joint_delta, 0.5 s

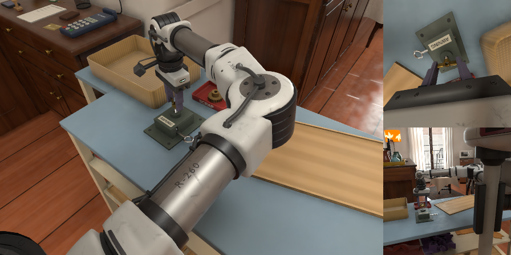R joints 4 99 -95 82 -80 86 -93, 710 356 95, 0 1 -100, 17 99 1, 43. Torso joints 576. Base. Camera 340 -130 576, 48 54 -70, 72 -70 -5

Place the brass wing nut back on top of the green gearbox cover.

R501495495505495494503490 B500500500
